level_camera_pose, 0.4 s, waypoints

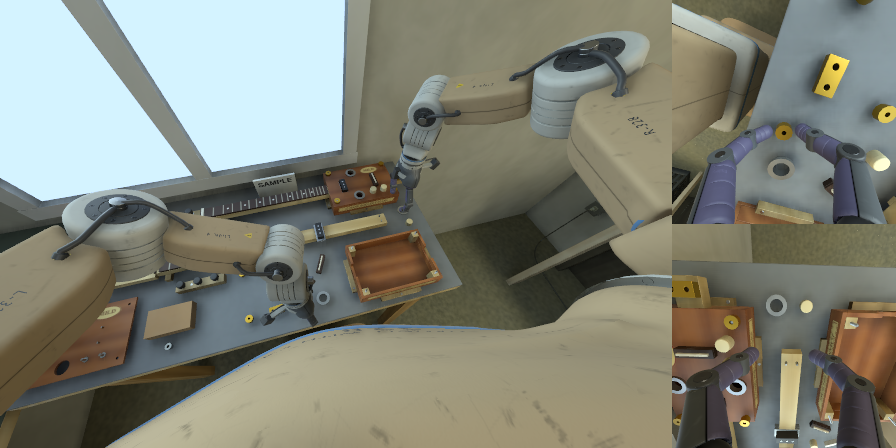R 191 543 437, 0 100 0, 24 0 -97, 58, tips 0 -37 146, 0 37 146. L -85 631 129, 0 100 0, -63 0 78, 25, tips 0 21 145, 0 -21 146. Base. Head -14 57. Camera 646, 0 84 54, 100 0 0
R548636359500600500524500403058t500500500i500500500 L479658282500600500437500578025t500500500i500500500 B500500500 E500500

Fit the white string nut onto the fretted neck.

L478650286500600500437500578047t500511501i500489501
